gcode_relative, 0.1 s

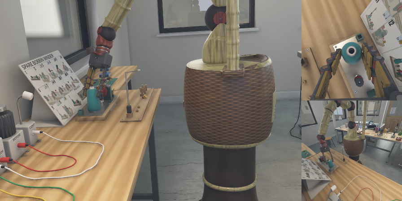R 570 185 107, 13 49 -86, 97 -24 1, 50. Base. Camera -76 1525 471, 27 -92 -28, -96 -26 -7

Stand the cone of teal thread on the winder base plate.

G91 G1 X0.0 Y0.0 Z0.0 A0.0 B0.0 C0.0 S72.1
